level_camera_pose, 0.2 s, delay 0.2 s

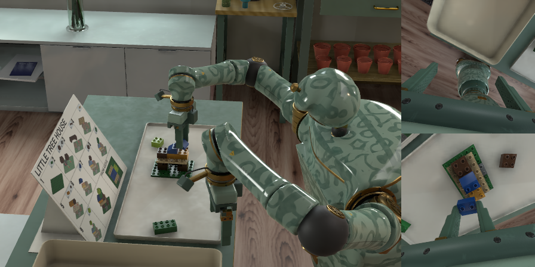R -51 1084 1741, 0 100 0, 38 0 92, 30. L 48 943 1171, 0 100 0, -18 0 98, 110. Base. Camera 2002, 0 52 86, 100 -1 0
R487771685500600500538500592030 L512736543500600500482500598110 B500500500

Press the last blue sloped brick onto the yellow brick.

R488772690500600501512499599000
